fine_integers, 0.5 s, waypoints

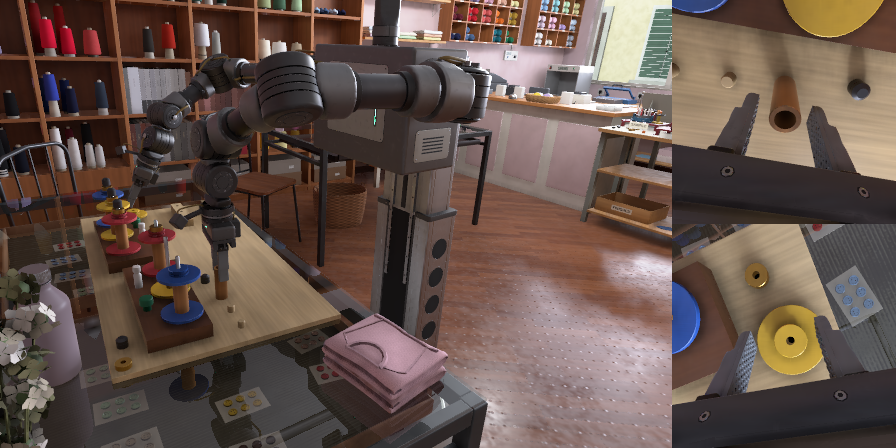R 529 -601 74, 45 -13 -88, -28 -96 0, 56. L 497 10 81, 0 0 -100, -18 -98 0, 47. Base. Camera 855 878 548, -57 -74 -36, -80 60 4
52890,-60050,7387,29570,-4235,7376,5604,49742,960,8066,-31280,2845,45,4655,0,0,0

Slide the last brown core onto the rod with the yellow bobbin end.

52875,-60057,7400,29620,-4168,7296,5604,49706,964,7207,-31253,2971,48,655,-1,0,-10
